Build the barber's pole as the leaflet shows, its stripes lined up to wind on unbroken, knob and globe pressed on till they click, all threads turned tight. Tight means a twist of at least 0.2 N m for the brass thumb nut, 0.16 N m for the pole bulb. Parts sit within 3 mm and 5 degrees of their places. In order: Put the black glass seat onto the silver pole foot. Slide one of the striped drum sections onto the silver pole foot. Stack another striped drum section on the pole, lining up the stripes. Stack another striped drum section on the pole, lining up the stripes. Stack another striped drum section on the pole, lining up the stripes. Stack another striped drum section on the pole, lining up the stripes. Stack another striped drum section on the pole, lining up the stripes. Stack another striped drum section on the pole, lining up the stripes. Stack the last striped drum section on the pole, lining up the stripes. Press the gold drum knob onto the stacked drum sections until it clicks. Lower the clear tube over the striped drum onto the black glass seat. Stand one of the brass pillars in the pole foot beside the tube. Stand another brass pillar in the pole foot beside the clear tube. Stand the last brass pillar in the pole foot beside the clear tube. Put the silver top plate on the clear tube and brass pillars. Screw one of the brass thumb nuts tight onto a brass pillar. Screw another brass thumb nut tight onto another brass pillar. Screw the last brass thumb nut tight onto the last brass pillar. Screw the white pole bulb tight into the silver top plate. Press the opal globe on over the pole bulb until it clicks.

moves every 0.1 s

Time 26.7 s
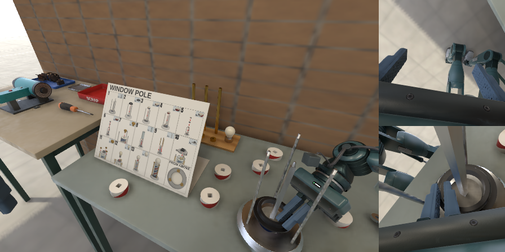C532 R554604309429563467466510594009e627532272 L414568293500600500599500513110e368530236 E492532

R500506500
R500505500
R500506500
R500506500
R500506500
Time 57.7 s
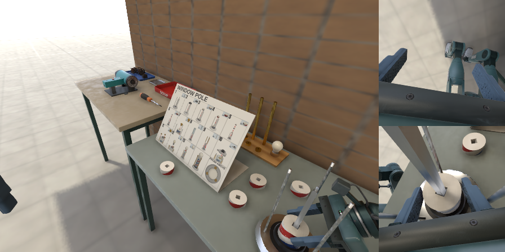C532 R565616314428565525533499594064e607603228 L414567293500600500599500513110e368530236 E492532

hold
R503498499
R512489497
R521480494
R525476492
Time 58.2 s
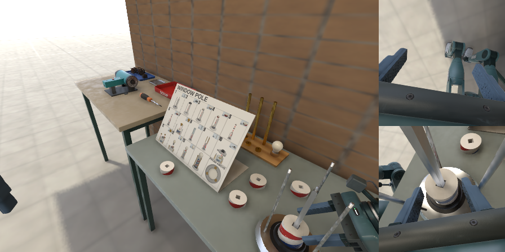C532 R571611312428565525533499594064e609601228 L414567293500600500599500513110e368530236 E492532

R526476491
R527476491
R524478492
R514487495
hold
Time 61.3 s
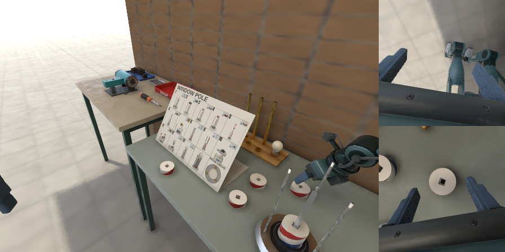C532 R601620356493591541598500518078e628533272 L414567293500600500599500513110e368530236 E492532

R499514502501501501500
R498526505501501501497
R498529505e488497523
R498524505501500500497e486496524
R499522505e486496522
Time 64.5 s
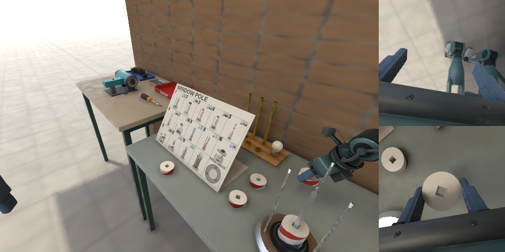C532 R597611353487591540595499532057e627528270 L414567293500600500599500513110e368530236 E492532

R490451480498486499500e516521464
R492457483498488499500e510521476
R492461484498489500500e507520482
R491457483498488500500e502494487
R490447479498485500500e499475486
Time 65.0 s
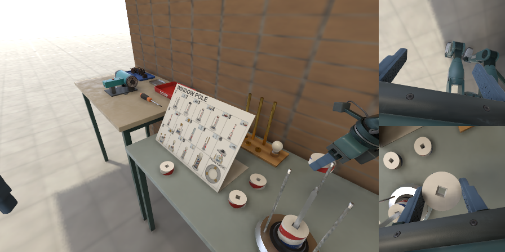C532 R592587343480592533585500553057e633536256 L414568293500600500599500513110e368530236 E492532

R490440475498483499500e498472484
R488438473499482500500e498479484
R483447466500476501500e497479481
R477464453500467502500e499486474
R476480450501466503500e500494474
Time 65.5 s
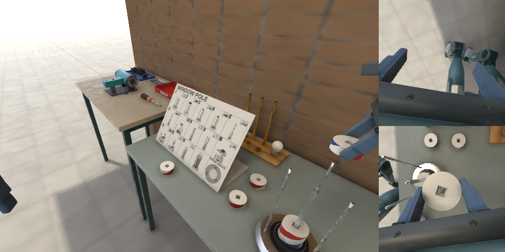C532 R583562324467592521553500585057e632524246 L414567293500600500599500513110e368530236 E492532

R481491459501472504500
R488498474501482503500
R495501489500491501500
hold
hold
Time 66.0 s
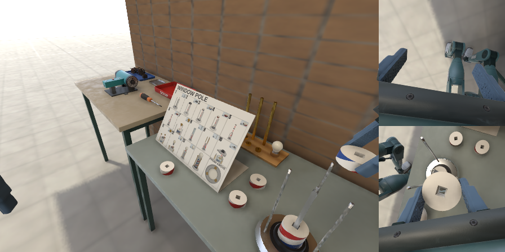C532 R579561315460591514533500594057e632524240 L414568293500600500599500513110e368530236 E492532

R500500500
R493502499
R482506498501501500500
R473517497
R471530496
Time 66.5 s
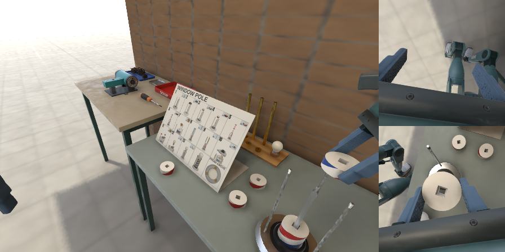C532 R571566314460591515534499594057e632525242 L414568293500600500599500513110e368530236 E492532

R477536497
R488535499
R497528500
R500521500
R501517500501500500500
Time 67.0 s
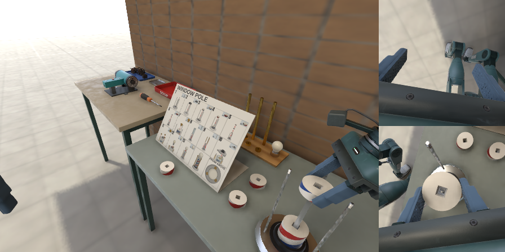C532 R566581314460590515534499594057e633527245 L414568293500600500599500513110e368530236 E492532

R501516500501500501500
R500512500502500505500
R499505500504500512500
R498500500506500517500
R499498501507500518500
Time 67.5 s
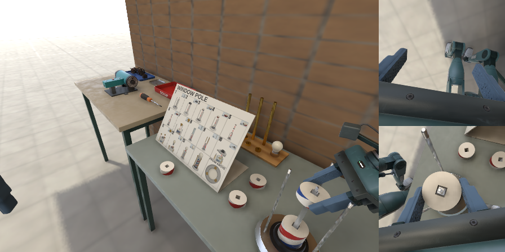C532 R566585314444580521534499594058e632524239 L414568293500600500599500513110e368530236 E492532

R499498501507500518500
R499498501507500518500
R499505501505500513500
R500516501502500504500
R500528500
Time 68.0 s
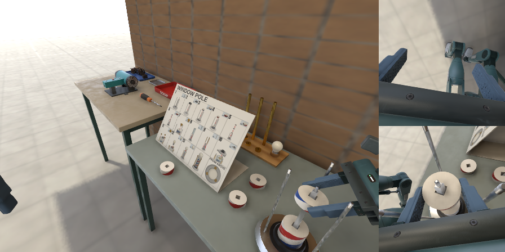C532 R566589314428565527534499594057e632528234 L414568293500600500599500513110e368530236 E492532

R500534500
R500537501
R500538501
R500534501
R500528501
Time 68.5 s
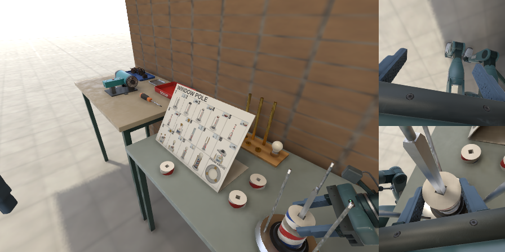C532 R566608314429565526534499594057e634533241 L414568293500600500599500513110e368530236 E492532

R500519501
R500511501
R500506501
hold
hold
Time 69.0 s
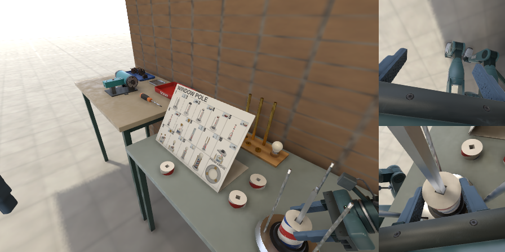C532 R566612314428564526534499594057e634536244 L414568293500600500599500513110e368530236 E492532

R500500501500500500500
hold
hold
hold
R500500500
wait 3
R500500500500500500510
R500500500500500500507
hold
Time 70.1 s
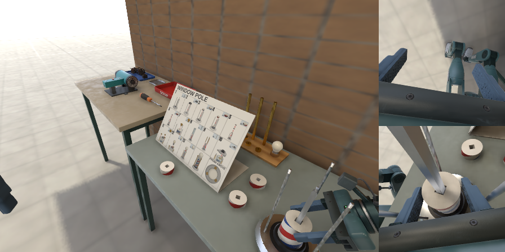C532 R566611314428564526534499594064e634535243 L414568293500600500599500513110e368530236 E492532

hold
hold
R507495498500500499500
R517487494
R524479491
R526477490
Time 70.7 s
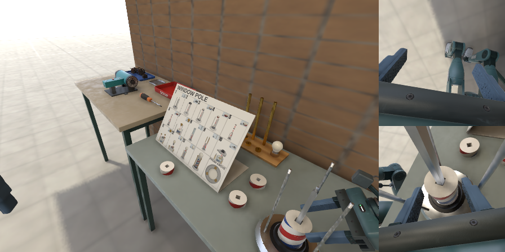C532 R572606312429565527534498594064e633531238 L414568293500600500599500513110e368530236 E492532

R527476491
R527476491
R519482493
R508492496
hold
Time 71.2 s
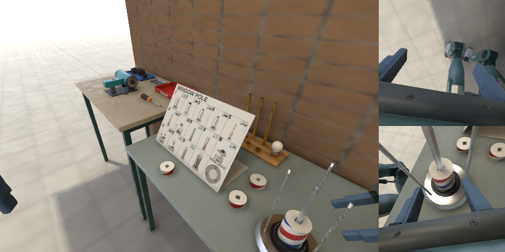C532 R583597308429565527534498594064e631525228 L414568293500600500599500513110e368530236 E492532

hold
R500500500
R500500500500500500514
R503500497494505500500
R508501491486511501500
R514501483477519502500
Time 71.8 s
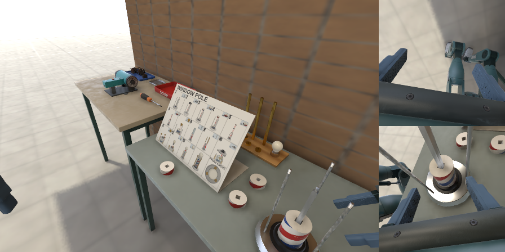C532 R584597306430567525541508591078e630523227 L414568293500600500599500513110e368530236 E492532

R520501476469526502500
R522501472465531502500
R523502472465533501500
R523502473467534500500
R523501473468535500500
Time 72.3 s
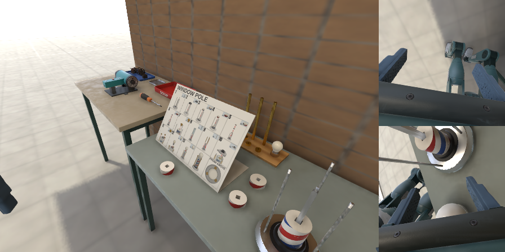C532 R595598292440578518577551538078e622506226 L414568293500600500599500513110e368530236 E492532

R519500476472531499500
R515501482479524499500
R509501490488514499500
hold
hold
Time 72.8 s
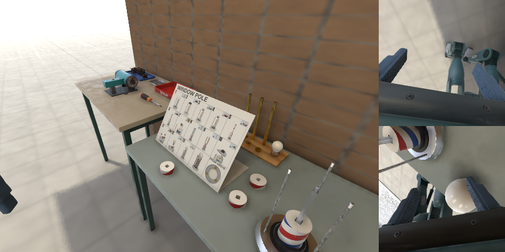C532 R602598284447584512583555490078e616496229 L414568293500600500599500513110e368530236 E492532

R500500500500500500500
B502502495
B507506483
B514512466
B521517450
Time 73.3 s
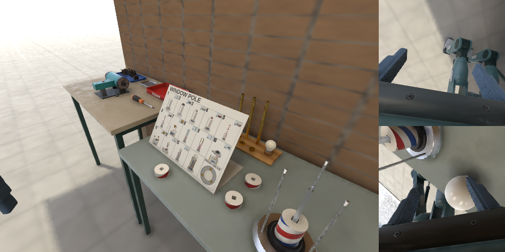C532 R602598284446584512583555490078e617496231 L414568293500600500599500513110e369530233 E492532

B527520439
B530523432
B530523431
B528522433
B525519441
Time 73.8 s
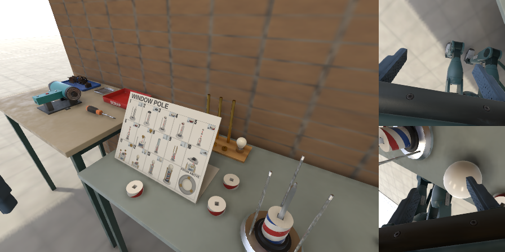C532 R602598284447584513583555490078e618496231 L414568293500600500599500513110e369530232 E492532

B520516454
B513511469
R500500499 B506505486
hold
hold
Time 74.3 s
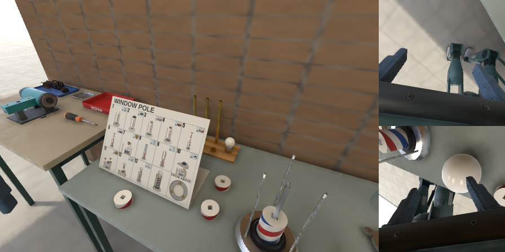C532 R602598284447584513583555490078e616496229 L414568293500600500599500513110e368530236 E492532

hold
hold
hold
R508500490494509499500
R517501479486519498500
R525503469479529497500
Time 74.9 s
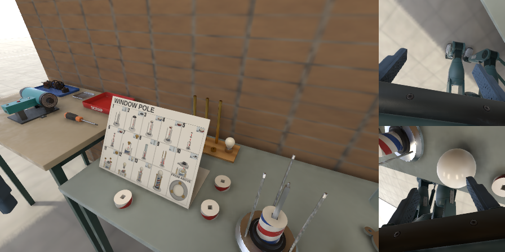C532 R605598280449585511582552474078e614493230 L414568293500600500599500513110e368530236 E492532

R529506465476536496500
R528515466475540495500
R524525471475541494500
R520536476476541494500
R516541481478540493500
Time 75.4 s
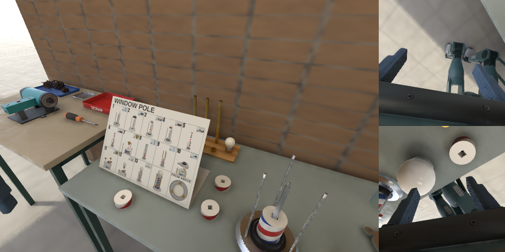C532 R619609264462592503540520411078e612491244 L414568293500600500599500513110e368530236 E492532

R511536486483532493500
R508526491489523494500
R504512495495512497500
R501504498498504499500
hold
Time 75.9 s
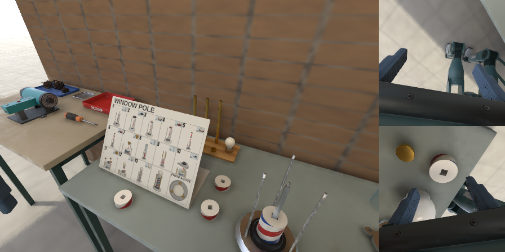C532 R622620259469595498506500400078e617497253 L414568293500600500599500513110e368530236 E492532

hold
R497513498
R495525495501500500497
R495529496501500500496
R496525498501500500500
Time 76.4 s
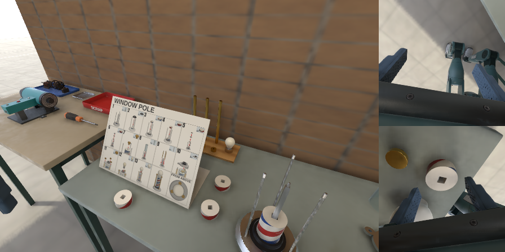C532 R621629258469595499506501400074e621503253 L414568293500600500599500513110e368530236 E492532

R496522500500500500497
R497520500
R498513500500500500497
hold
hold
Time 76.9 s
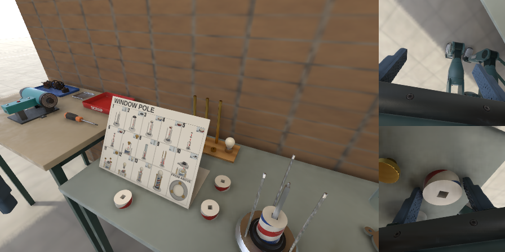C532 R619637258469595499506501400068e625510253 L414568293500600500599500513110e368530236 E492532

R500499500500500500497
hold
R500500500500500500497
hold
R500500500500500500497
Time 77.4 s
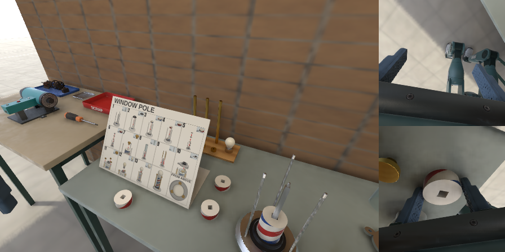C532 R619637258469595499506501400062e625510253 L414568293500600500599500513110e368530236 E492532

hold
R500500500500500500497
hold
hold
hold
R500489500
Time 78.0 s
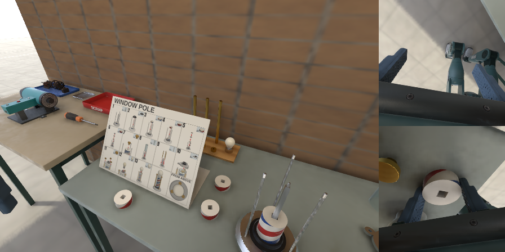C532 R619637258469595499506501400057e625510253 L414568293500600500599500513110e368530236 E492532

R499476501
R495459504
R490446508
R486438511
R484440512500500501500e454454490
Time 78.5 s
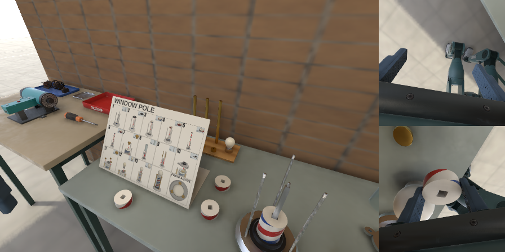C532 R616614261469595499506501400058e611490252 L414568293500600500599500513110e368530236 E492532

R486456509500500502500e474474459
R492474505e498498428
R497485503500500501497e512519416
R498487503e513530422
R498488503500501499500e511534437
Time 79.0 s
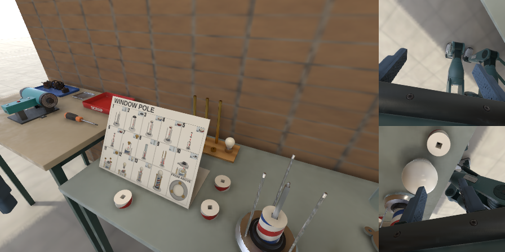C532 R611598264468595499506501400053e607490220 L414568293500600500599500513110e368530236 E492532

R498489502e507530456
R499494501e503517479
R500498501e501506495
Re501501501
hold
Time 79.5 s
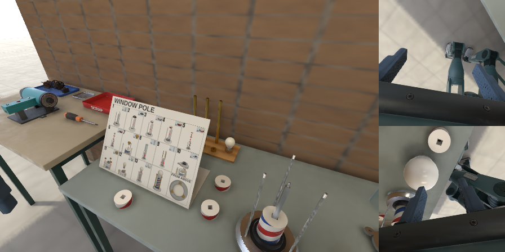C532 R611596264469595499505501400053e609498208 L414568293500600500599500513110e368530236 E492532

hold
R507522498500502500525
R513545496499504500500
R513559496499505500500
R509557497499505499500e528526523
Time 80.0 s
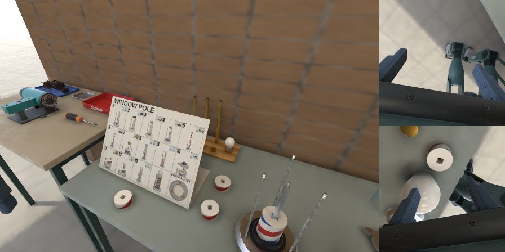C532 R615614263468595500500500400078e617504215 L414568293500600500599500513110e368530236 E492532

R504536498
R501513499500501499500
hold
R500499500
R500501501
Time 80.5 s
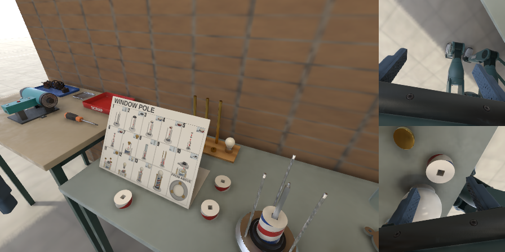C532 R616621263469595501498500400078e622509218 L414568293500600500599500513110e368530236 E492532

R498513500501498500500
R496525500501497500497
R496527501
R497524500500499500496
R497521500
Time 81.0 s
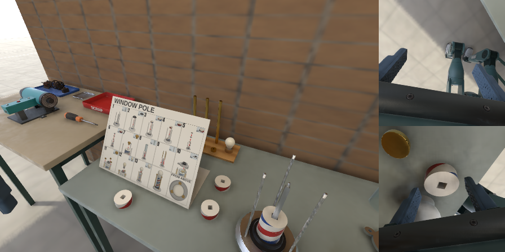C532 R614632263469595500501501400074e626514224 L414568293500600500599500513110e368530236 E492532

R497519500500500500497
R498512500500500500500
hold
hold
R500500500500500500497
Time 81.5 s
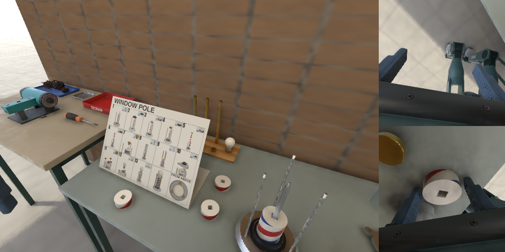C532 R614636263469595501501501400068e628518228 L414568293500600500599500513110e368530236 E492532

R500500500500500500496
hold
R500500500500500500497
hold
R500500500500500500497
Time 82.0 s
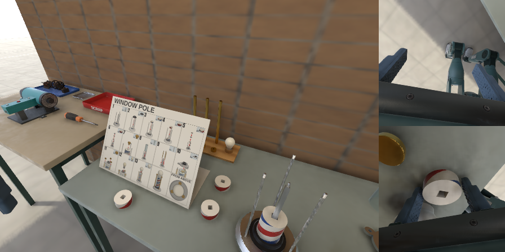C532 R614637263469595500501501400061e628518228 L414568293500600500599500513110e368530236 E492532

hold
R500500500500500500497
hold
R500500500500500500497
hold
hold
R500500500500500500496
R500500500500500500509
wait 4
R500490500
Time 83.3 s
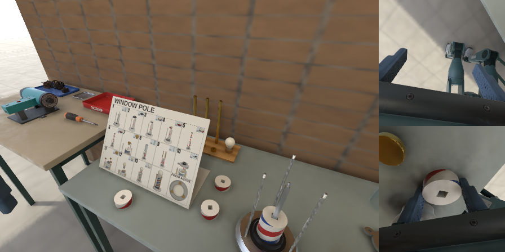C532 R614637263469595500501501400057e628518228 L414568293500600500599500513110e368530236 E492532

R500477500e491486484
R500460500e483477475
R500448500e476471471
R500440500e470468469
R499440500e469472471
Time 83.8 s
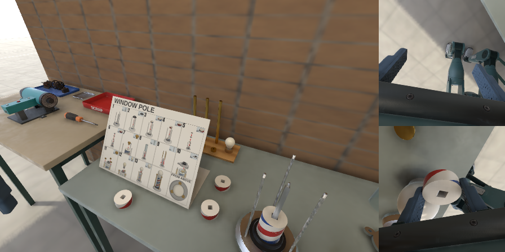C532 R614615263469595501501501400057e618505215 L414568293500600500599500513110e368530236 E492532

R499455500e476482479
R499472500
R500481501
R500482501e492497491
R499482501e498519473
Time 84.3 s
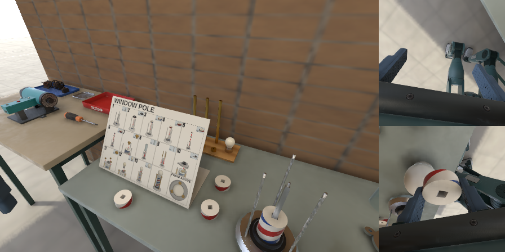C532 R614598263469595500501501400057e609499208 L414567293500600500599500513110e368530236 E492532

R499482500e504542460
R501479500e505552461
R500466501e504550470
R498453503e503536482
R491446508e508524496
